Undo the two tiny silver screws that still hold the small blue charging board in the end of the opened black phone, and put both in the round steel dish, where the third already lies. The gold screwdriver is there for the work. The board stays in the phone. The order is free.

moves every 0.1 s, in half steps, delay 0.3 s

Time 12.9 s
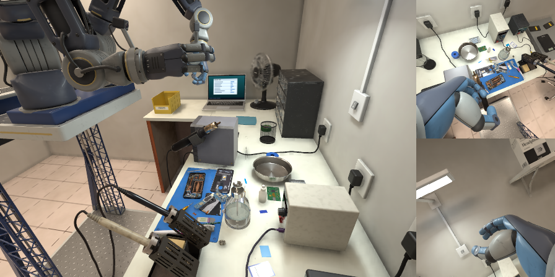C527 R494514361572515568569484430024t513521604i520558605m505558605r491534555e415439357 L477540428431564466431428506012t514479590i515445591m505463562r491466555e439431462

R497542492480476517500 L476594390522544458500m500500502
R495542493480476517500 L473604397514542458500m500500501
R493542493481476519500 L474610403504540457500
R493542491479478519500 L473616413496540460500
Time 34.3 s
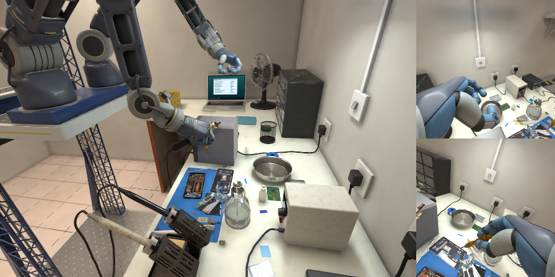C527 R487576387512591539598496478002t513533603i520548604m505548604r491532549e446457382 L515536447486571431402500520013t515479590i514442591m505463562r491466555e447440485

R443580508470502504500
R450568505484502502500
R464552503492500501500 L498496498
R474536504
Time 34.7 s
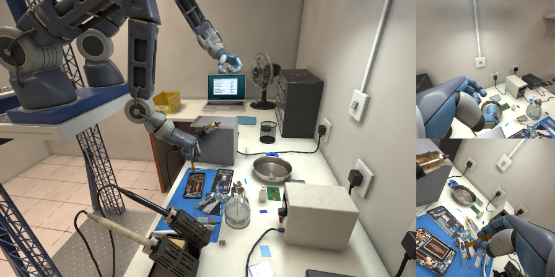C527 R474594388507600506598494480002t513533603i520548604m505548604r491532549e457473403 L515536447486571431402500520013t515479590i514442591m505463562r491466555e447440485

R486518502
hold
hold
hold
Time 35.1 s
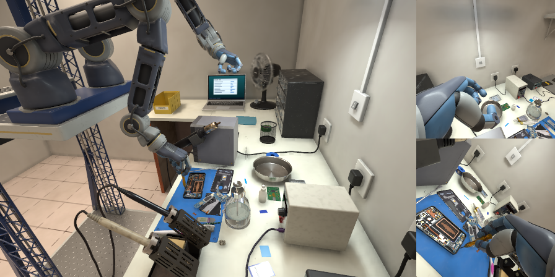C527 R468604389507600500598494480002t513533603i520548604m505548604r491532549e460483405 L515535447486571431402500520013t515479590i514442591m505463562r491466555e447440485

R498498500500518500500
R498498500500540500500 L496498501
R498498500500564500500
R500498500498580500500e490488560
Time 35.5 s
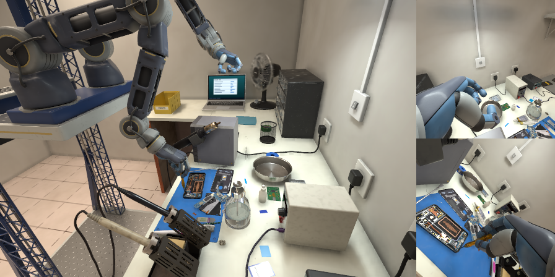C527 R468605389507600500597494475002t513533603i520548604m505548604r491532549e460483406 L515535447486571431402500520013t515479590i514442591m505463562r491466555e447440485

R500498502498584500500e487488575 L498498500
R500498502500584498500
R500498500500582500500
R500498502500576500500e491492534
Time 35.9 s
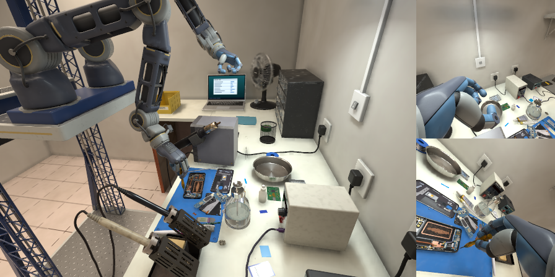C527 R468605389506600496570493429002t513534603i520548604m505548604r491532549e458481417 L515535447486571431402500520013t515479590i514442591m505463562r491466555e447440485

R503498504500572500500e503494479
R502500502500578500500e516500415
R500498498500592500500e518512386
R497498496500606500500e514526387 L498498498
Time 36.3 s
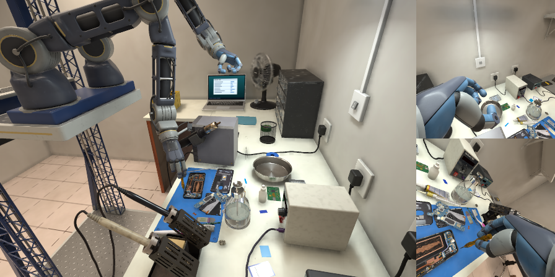C527 R468605389503600494519493402002t513534603i520548604m505548604r491532549e457479421 L515535447486571431402500520013t515479590i514442591m505463562r491466555e447440485

R497498496500612502500
R498498498502608502500
R500498500502594500500 L498500500
R500498498500578500500
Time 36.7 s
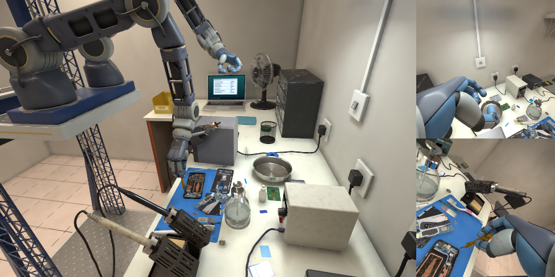C527 R469605389498600493446493416002t513534603i520548604m505548604r491532549e460484398 L515535447486571431402500520013t515479590i514442591m505463562r491466555e447440485

R498500498500558502500
R498498498500540500500
R498498498500520500500
hold
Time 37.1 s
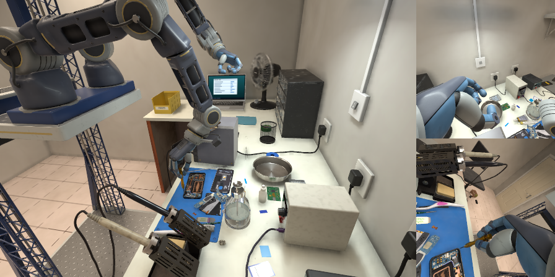C527 R469605388494600496408493461002t513534603i520548604m505548604r491532549e460489386 L515535447486571431402500520013t515479590i514442591m505463562r491466555e447440485

hold
R498506502
R501514504
R501510504
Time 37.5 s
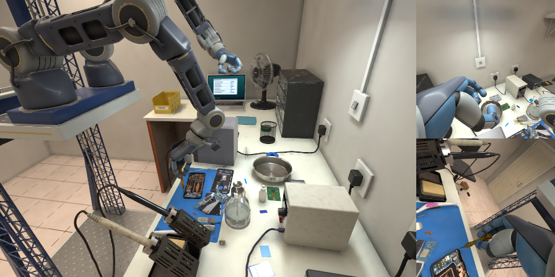C527 R469605388494600496405493469002t513534603i520548604m505548604r491532549e459490384 L515535447486571431402500520013t515479590i514442591m505463562r491466555e447440485

hold
hold
hold
R498502500
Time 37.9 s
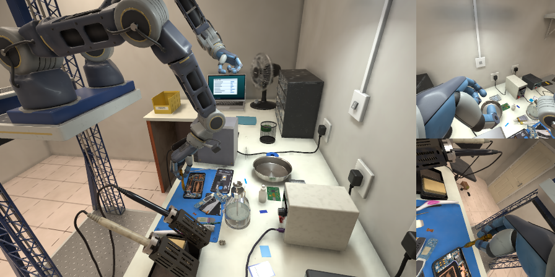C527 R469607389494600496405493469002t513534603i520548604m505548604r491532549e460492384 L515535447486571431402500520013t515479590i514442591m505463562r491466555e447440485

R500504502
R500504502
R498504500
R498504500
R498502500
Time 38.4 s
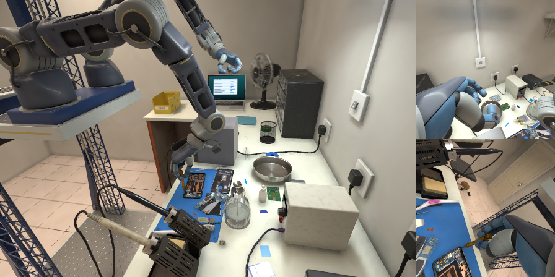C527 R469608389494600496405493469002t513534603i520548604m505548604r491532549e460493385 L515535447486571431402500520013t515479590i514442591m505463562r491466555e447440485

hold
hold
R498500500500484500500
R498500500500464500500
R496500501500444498500
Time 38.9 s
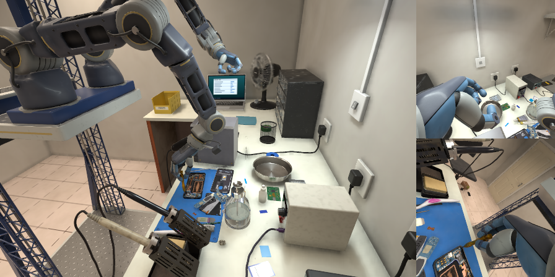C527 R469609389494600496405493469002t513534603i520548604m505548604r491532549e460493385 L515535447486571431402500520013t515479590i514442591m505463562r491466555e447440485

R494500501500426498500
R494500503500412500500
R494500503500404500500
R494500501500402500500
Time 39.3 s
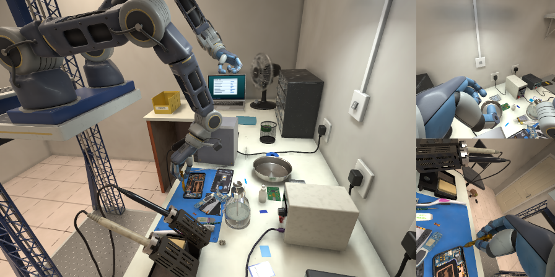C527 R469609389495600495416494447002t514534603i520548604m505548604r491532549e461491390 L515535447486571431402500520013t515479590i514442591m505463562r491466555e447440485

R494500499500402500500
R494500499500408500500
R494500499498414498500e492494568
R495500497498416498500t498510496
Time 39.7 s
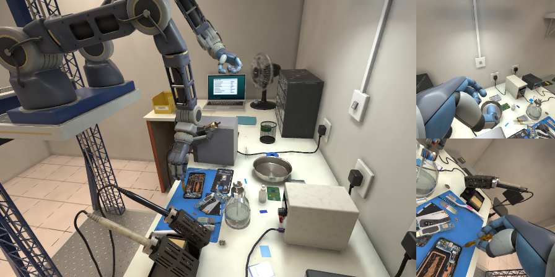C527 R468609389500600494478494403001t515534603i520549604m505547604r491532549e460484408 L515535447486571431402500520013t515479590i514442591m505463562r491466555e447440485

R495500497500416500500e502510500
R498500498500416500500m500496498e508512460
R498500498502412500500
R498500498502406500500t497509496 L498498498
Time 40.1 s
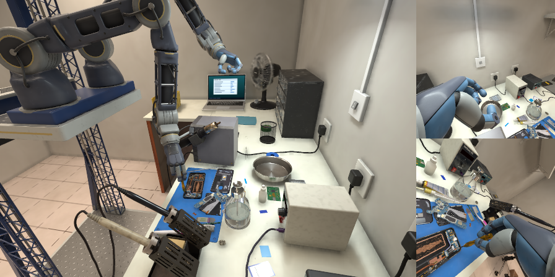C527 R467609389504600494542493409000t516535603i521549604m504547604r491532549e459484416 L515535447486571431402500520013t515479590i514442591m505463562r491466555e447440485

R498500498502402498500
R500500498502402498500
R499500496500400500500
R501500494500400500500
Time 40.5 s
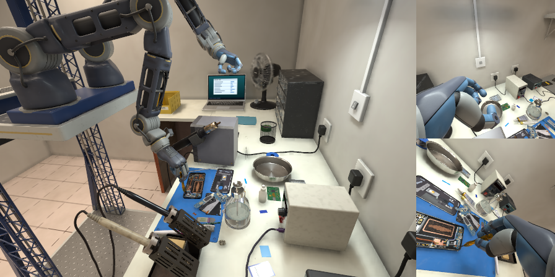C527 R467609388506600498589494455000t516535603i521549604m504547604r491532549e461487405 L515535447486571431402500520013t515479590i514442591m505463562r491466555e447440485

R503500495502400498500e501506462
R504498497502400498500
R501500496500400500500e501514492
R502500498500400500500 L496498503
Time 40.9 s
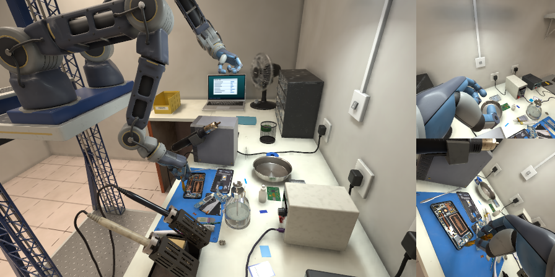C527 R467609388506600503596494527000t516535603i521549604m504547604r491532549e461489396 L515535447486571431402500520013t515479590i514442591m505463562r491466555e447440485

R502498500500400500500e505520518
R502498500500400500500
R502500502500400502500 L498498498
R502500502500400502500e504532542
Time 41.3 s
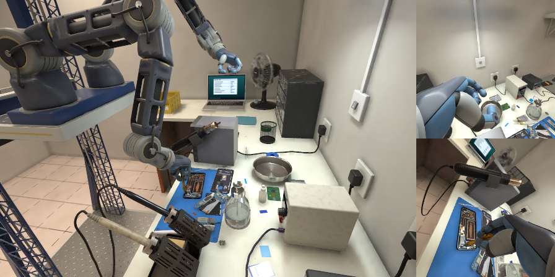C527 R468609387503600506560493580000t516535602i521549604m504547604r491532549e461491395 L515536447486571431402500520013t515479590i514442591m505463562r491466555e447440485

R502498502500400500500
R501500504500404500500
R501500504500416500500
R500498502498430500500
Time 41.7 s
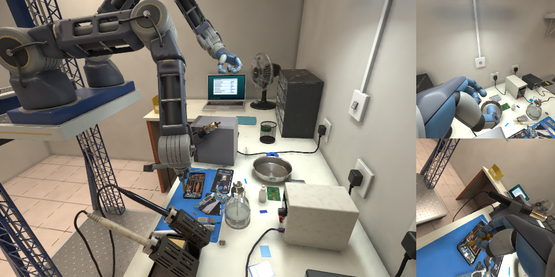C527 R469609387498600507489493599000t515535603i521548604m504547604r491532549e462497402 L515535447486571431402500520013t515479590i514442591m505463562r491466555e447440485

R498500502498446500500
R498500502500462500500
R498498500500482500500
hold
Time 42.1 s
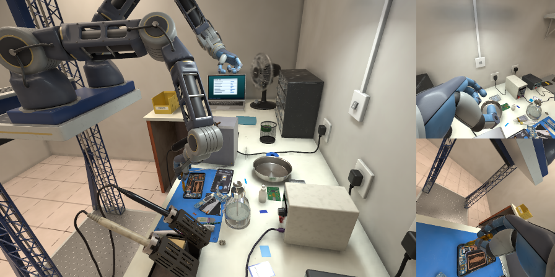C527 R470609388494600504428493569000t515535603i521548604m504547604r491532549e462503413 L515535447486571431402500520013t515479590i514442591m505463562r491466555e447440485

hold
R498498502500500500500
hold
R498494500e499504508
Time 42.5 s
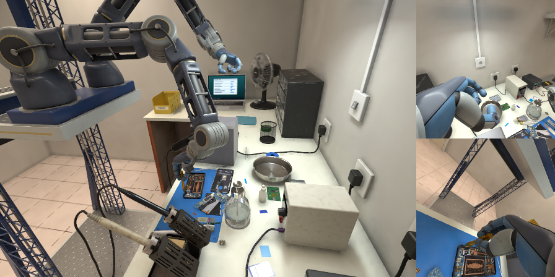C527 R469609388494600503420493560000t515535603i521548604m504547604r491532549e462503415 L515535447486571431402500520013t515479590i514442591m505463562r491466555e447440485

R498492500e499500506 L498498500
R498492500500504500500
R498494498500520500500
R497496496500540500500
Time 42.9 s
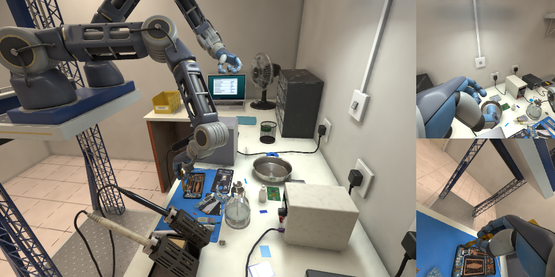C527 R469608388494600503420493559000t515535602i521548604m504548604r491532549e462503416 L515535447486571431402500520013t515479590i514442591m505463562r491466555e447440485

R497500496500564500500
R495500497500584500500
R493498497500600498500
R493496497500610498500e499468448
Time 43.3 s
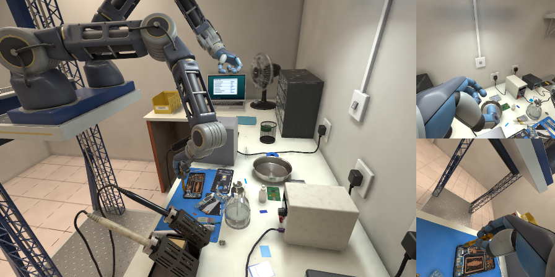C527 R469607388494600504430493571000t515535602i520548604m504548604r491532549e462502413 L515535447486571431402500520013t515479590i514442591m505463562r491466555e447440485

R494496499500614500500
R494498499502614500500e494466458
R494498499502614500500
R494498501500614500500e495476482
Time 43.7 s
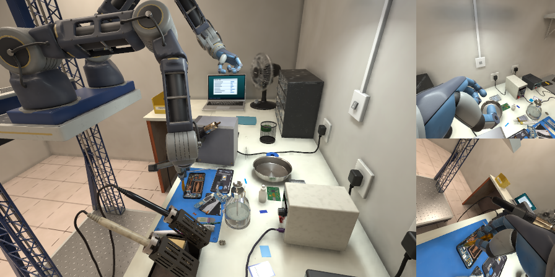C527 R469608387498600506495494600000t514535602i520548604m504548604r491532549e462495402 L515535447486571431402500520013t515479590i514442591m505463562r491466555e447440485

R494498503500612500500
R496500503498610498500e500488516
R496498503498608498500
R496498503498606498500e501496548
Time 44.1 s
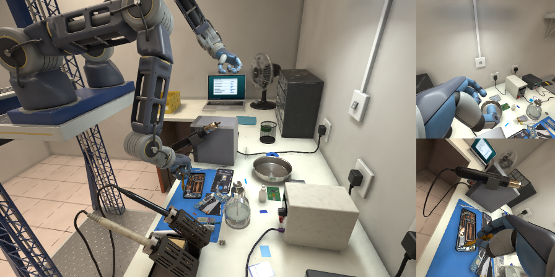C527 R468607388503600506572493569000t514535602i520548604m504548604r491532549e461489395 L515535447486571431402500520013t515479590i514442591m505463562r491466555e447440485

R498498502500604500500e500494569
R499498504500602500500
R501498504498598498500
R503498504498594498500
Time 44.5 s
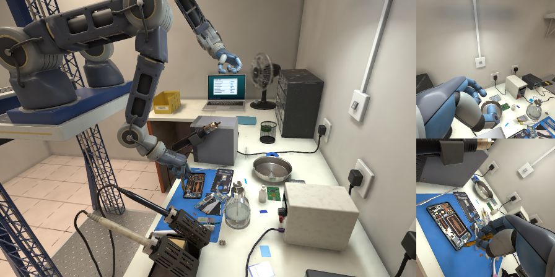C527 R467608388507600501599494485000t514535602i520548604m504548604r491532549e461486404 L515535447486571431402500520013t515479590i514442591m505463562r491466555e447440485

R505498503498590500500
R505498503500586500500
R505498505500582498500e497492507
R507498505500580498500e508500440
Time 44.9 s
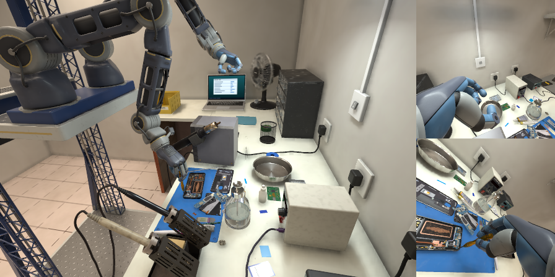C527 R467607388505600496563493423000t514535602i520548604m504548604r491532549e459483416 L515535447486571431402500520013t515479590i514442591m505463562r491466555e447440485

R505498503500592500500e513516383
R504498499500608502500e510528385
R502498498500616502500
R502498500500614500500
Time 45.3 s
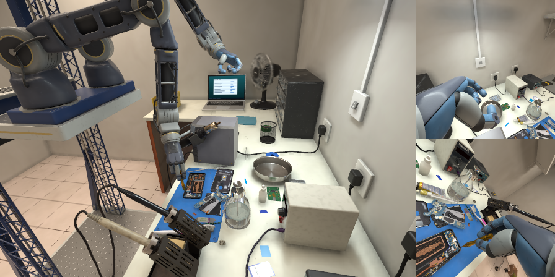C527 R468608389503600494515493401000t514535602i520548604m504548604r491532549e459482413 L515535447486571431402500520013t515479590i514442591m505463562r491466555e447440485

R500498500502602500500
R500500498502586500500
R500500498500566502500
R500498498500548502500
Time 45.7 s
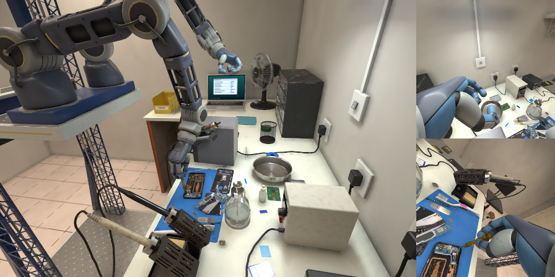C527 R469607389497600494430493429000t514535602i520548604m504548604r491532549e460490389 L515535447486571431402500520013t515479590i514442591m505463562r491466555e447440485

R500498500500526500500
hold
hold
R498498498500500500500
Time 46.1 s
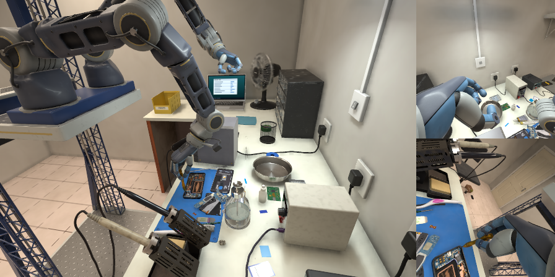C527 R469607389494600496407493465000t514535602i520548604m504548604r491532549e460493382 L515535447486571431402500520013t515479590i514442591m505463562r491466555e447440485

hold
R497500496505500503500
R497502494511500506500
R499502494509500507500
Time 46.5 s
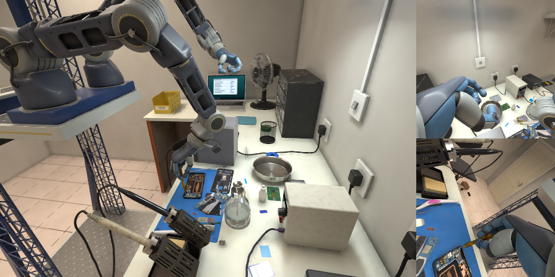C527 R469607389494600496405493469000t514535602i520548604m504548604r491532549e459494381 L515535447486571431402500520013t515479590i514442591m505463562r491466555e447440485

hold
R498502500
hold
R498504500
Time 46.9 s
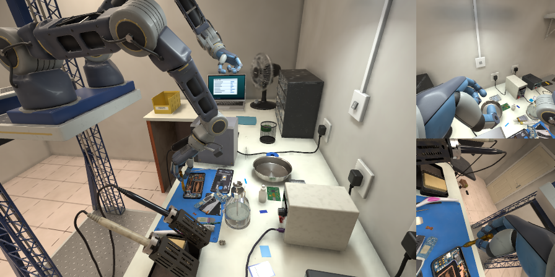C527 R469608388490599502406491468000t514535602i520548604m504548604r491532549e459496378 L515535447486571431402500520013t515479590i514442591m505463562r491466555e447440485

hold
R498502500
hold
hold
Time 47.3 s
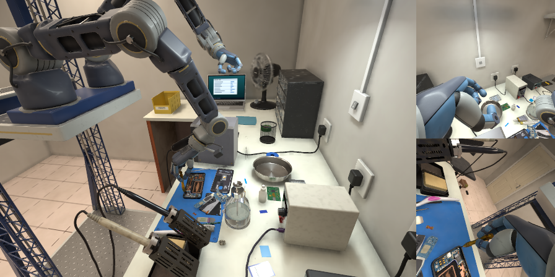C527 R469609388490599502406491468000t514535602i520548604m504548604r491532549e459496378 L515535447486571431402500520013t515479590i514442591m505463562r491466555e447440485

hold
R498498500
R498496500
R498496500
R500496500
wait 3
R496496503
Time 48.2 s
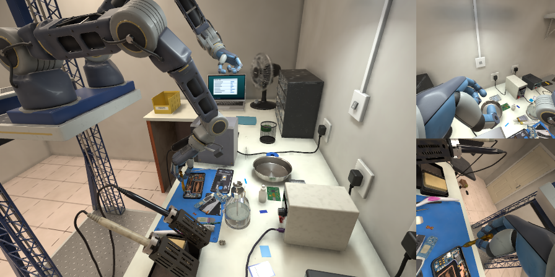C527 R469608388490599502406491468000t514535602i520548604m504548604r491532549e459496378 L515535447486571431402500520013t515479590i514442591m505463562r491466555e447440485

R496496503502500500500
hold
hold
R498500500
R498502500
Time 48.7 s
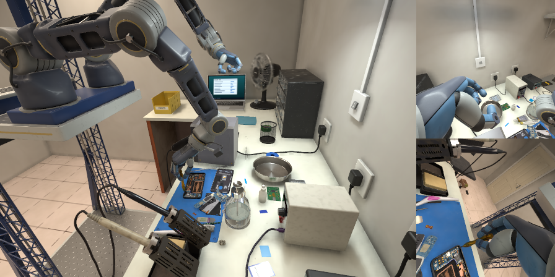C527 R469608389490599502406491468000t514535602i520548604m504548604r491532549e459496378 L515535447486571431402500520013t515479590i514442591m505463562r491466555e447440485

R498504500
R498504498
hold
hold
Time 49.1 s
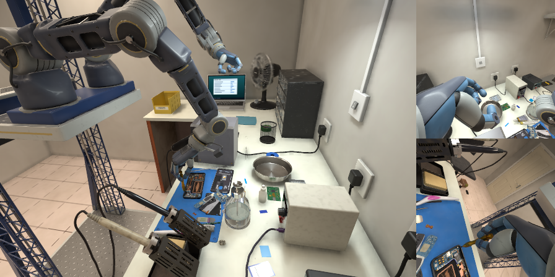C527 R469609389490599503406491468000t514535602i520548604m504548604r491532549e459496378 L515535447486571431402500520013t515479590i514442591m505463562r491466555e447440485

hold
R498498500
R498496500
R498494500
R498492500
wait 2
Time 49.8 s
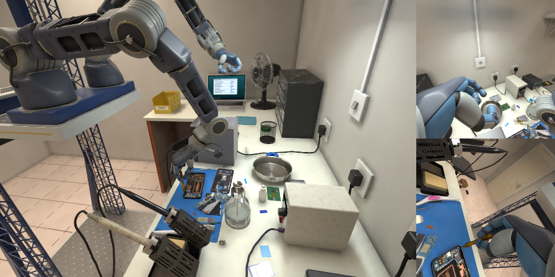C527 R469609389490599502406491468000t514535602i520548604m504548604r491532549e459496378 L515535447486571431402500520013t515479590i514442591m505463562r491466555e447440485

hold
Rt496497503
Rt496499503
Rt497502502
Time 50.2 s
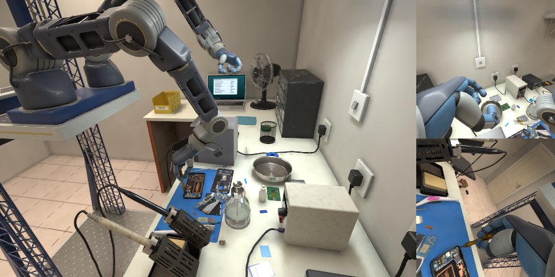C527 R469608389490599502406491468000t514535602i520548604m504548604r491532549e459496378 L515535447486571431402500520013t515479590i514442591m505463562r491466555e447440485

Rt498503500i499497499
Rt499506498i499499499
Rt499508497i500499500
hold
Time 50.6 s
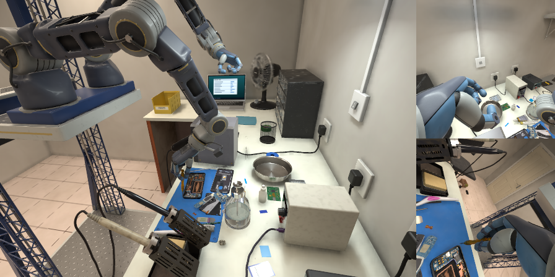C527 R469608389490599502406491468003t510530606i520544603m504547604r491532549e459496378 L515535447486571431402500520013t515479590i514442591m505463562r491466555e447440485

hold
Rt500504498
Rt501506497
Rt502507496
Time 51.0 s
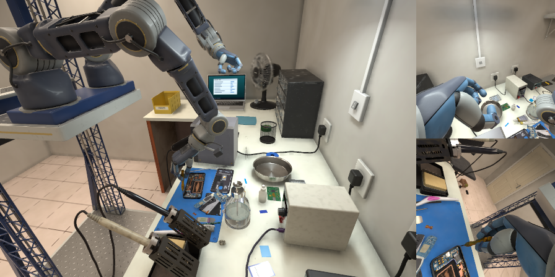C527 R469608389490599502406491468003t509531605i520545604m504547604r491532549e459496378 L515535447486571431402500520013t515479590i514442591m505463562r491466555e447440485

Rt503510494
Rt504516493
Rt506523490
Rt505523490i499497499
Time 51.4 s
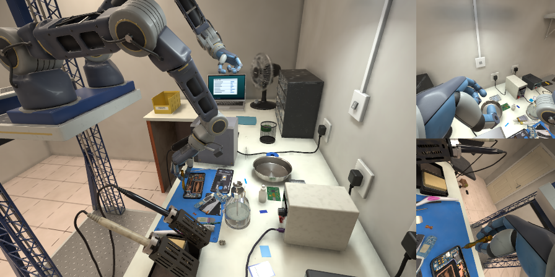C527 R469608389490599502406491468003t510530604i520545604m504547603r491532549e459496378 L515535447486571431402500520013t515479590i514442591m505463562r491466555e447440485

Rt504521491i499495498
Rt501516493i498493497m500492496
Rt500513494
Rt500511495i497492497
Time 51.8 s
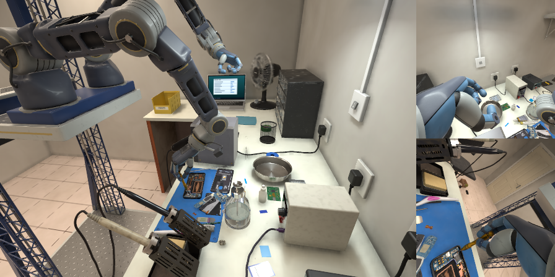C527 R469608389490599502406491468000t514538602i521549605m504550605r491532549e459496378 L515535447486571431402500520013t515479590i514442591m505463562r491466555e447440485

hold
hold
hold
Rt497495503
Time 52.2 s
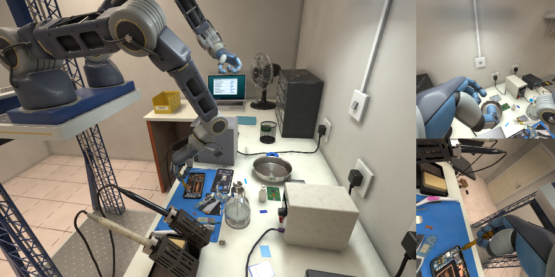C527 R469608389490599502406491468000t514538602i521549605m504550605r491532549e459496378 L515535447486571431402500520013t515479590i514442591m505463562r491466555e447440485

Rt496493503
Rt496494503
Rt497497502i499496499m500496498
Rt499503500i499498499
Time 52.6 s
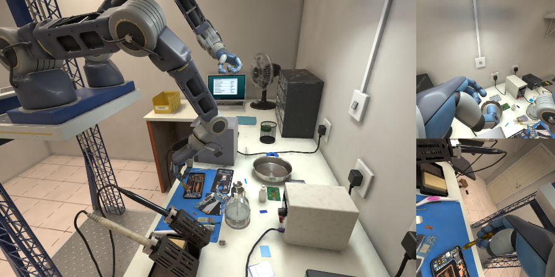C527 R469608389490599502406491468002t512532605i520546604m504547603r491532549e459496378 L515535447486571431402500520013t515479590i514442591m505463562r491466555e447440485

Rt502510497m500501501
hold
hold
Rt502505497
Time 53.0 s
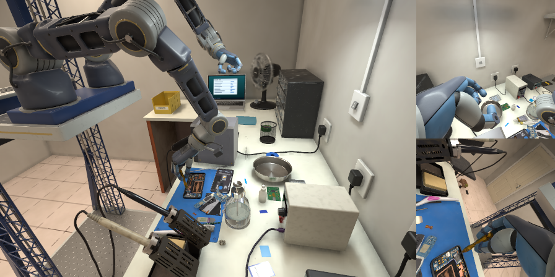C527 R469608389490599502406491468002t509530606i520546604m504544602r491532549e459496378 L515535447486571431402500520013t515479590i514442591m505463562r491466555e447440485

Rt503504496m500499499
hold
Rt504508495
Rt504510496
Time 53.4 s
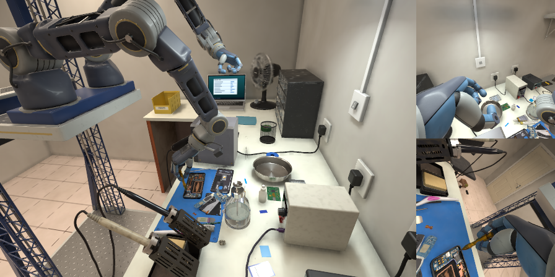C527 R469608389490599502406491468001t510533604i520548604m504545603r491532549e459496378 L515535447486571431402500520013t515479590i514442591m505463562r491466555e447440485

R493498497t503510497i498494498
R489498492
R486500490
R489500494
